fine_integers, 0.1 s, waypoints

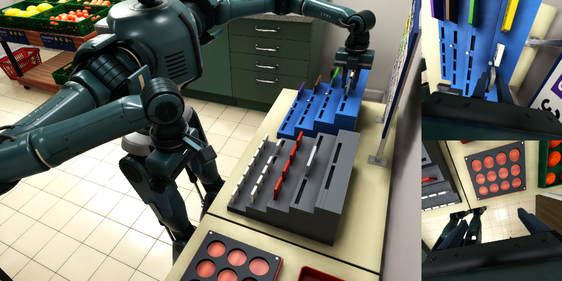R 299 -348 283, 0 0 -100, 0 -100 0, 110. L 530 341 184, 1 -1 -100, 100 0 1, 22. Base. Camera 589 -691 756, -41 66 -63, 89 45 -10
29908,-34819,28287,-31414,-5,0,11000,53003,34096,18374,22137,22119,-54,2200,0,0,0

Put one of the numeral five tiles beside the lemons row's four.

29956,-34780,28281,-31413,-5,2,11000,53003,34094,18574,22285,22044,-117,2200,36,-41,-4
